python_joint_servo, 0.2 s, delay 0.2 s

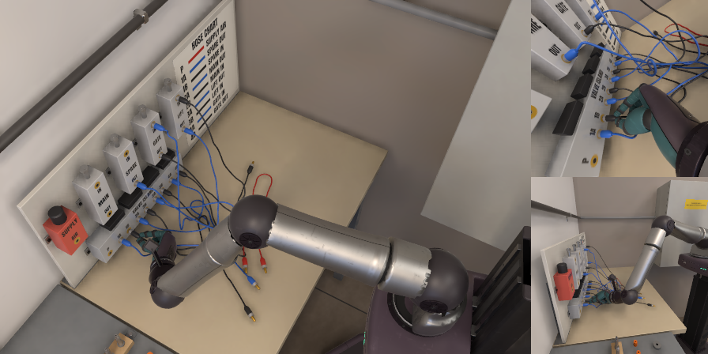R joints -2 78 10 68 76 -60 45, 746 -87 61, 89 -24 -39, -34 -92 -21, 0, tips 8 41 123, 16 53 126, 6 44 66, -10 40 59, -21 40 53. Torso joints 789. Base. Camera 245 507 1280, 16 -57 -80, -96 -27 0
arm.servo_j([-0.027, 1.360, 0.174, 1.186, 1.327, -1.041, 0.793])
arm.gripper.move(0.000)
arm.move_thumb(0.008, 0.041, 0.123)
arm.move_index(0.016, 0.053, 0.126)
arm.move_middle(0.006, 0.044, 0.066)
arm.move_ring(-0.010, 0.040, 0.059)
arm.move_little(-0.021, 0.040, 0.053)
torso.move(0.789)
base.move(0.000, 0.000, 0.000)

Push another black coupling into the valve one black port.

arm.servo_j([-0.022, 1.383, 0.178, 1.116, 1.337, -1.028, 0.745])
arm.move_thumb(0.015, 0.047, 0.122)
arm.move_index(0.017, 0.046, 0.123)
arm.move_middle(0.006, 0.044, 0.067)
arm.move_ring(-0.010, 0.041, 0.061)
arm.move_little(-0.021, 0.040, 0.055)
